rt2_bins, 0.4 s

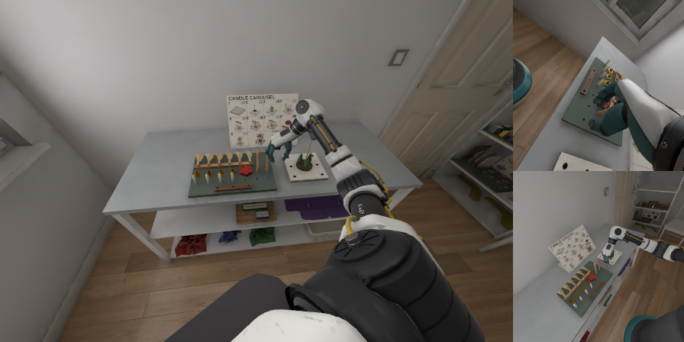R 464 -461 185, -1 3 -100, 52 85 2, 31, tips 15 24 124, 24 70 126, 6 69 125, -10 40 66, -22 39 60. Base. Head -36 45. Camera 71 -54 683, 56 -41 -72, -59 -81 1

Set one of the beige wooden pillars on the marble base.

0 160 132 142 128 127 109 193 129 131 128 127 126 128 128 127 128 127 128 128 128 128 127 128 128 128 128 128
